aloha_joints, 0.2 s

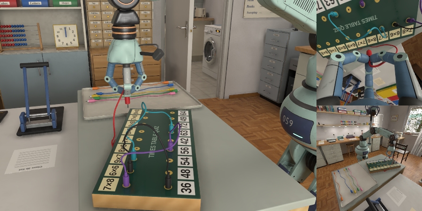R joints -2 52 45 -1 76 -23, 668 26 200, 1 -1 -100, 90 43 0, 3, tips 0 -10 131, 9 5 131, -8 3 131. Torso joints 302. Base. Camera 759 701 436, -24 -90 -37, -97 26 0
[-0.041, 0.915, 0.788, -0.011, 1.329, -0.401, 0.02, 0.000, -0.010, 0.131, 0.009, 0.005, 0.131, -0.008, 0.003, 0.131, 0.302, 0.000, 0.000, 0.000]

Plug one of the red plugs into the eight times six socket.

[-0.031, 0.987, 0.711, -0.008, 1.279, -0.412, 0.00, 0.000, -0.006, 0.128, 0.002, 0.001, 0.126, -0.001, 0.000, 0.125, 0.302, 0.000, 0.000, 0.000]
